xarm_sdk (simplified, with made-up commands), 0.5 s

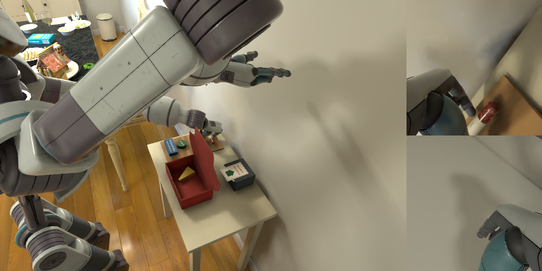R 659 -321 657, 98 -19 -3, -19 -98 0, 83, tips 21 -14 152, 22 125 154, 8 55 93. L 785 24 37, 15 40 -90, -93 36 1, 24, tips 21 -27 153, 22 -89 155, 9 -54 92. Camera 33 -686 1015, 51 52 -69, 73 -68 3
right.set_servo_cartesian([659.2, -321.4, 657.1, 179.3, -88.0, -10.4])
right.set_gripper_position(596)
right.move_thumb(21.4, -13.7, 151.9)
right.move_index(22.0, 125.5, 154.1)
right.move_middle(8.4, 54.8, 93.0)
left.set_servo_cartesian([785.3, 23.5, 36.6, 179.6, 25.3, -111.1])
left.set_gripper_position(173)
left.move_thumb(21.3, -26.9, 153.3)
left.move_index(22.0, -89.2, 154.7)
left.move_middle(8.8, -53.8, 92.3)

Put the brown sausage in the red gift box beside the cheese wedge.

right.set_servo_cartesian([659.2, -321.5, 657.4, 179.2, -88.1, -10.4])
right.set_gripper_position(595)
right.move_thumb(21.2, -13.5, 151.9)
right.move_index(21.8, 129.5, 152.5)
right.move_middle(8.4, 54.8, 92.9)
left.set_servo_cartesian([785.4, 23.0, 30.4, 179.8, 25.2, -111.0])
left.set_gripper_position(153)
left.move_thumb(21.3, -29.9, 153.2)
left.move_index(22.0, -86.3, 154.7)
left.move_middle(8.7, -53.9, 92.5)
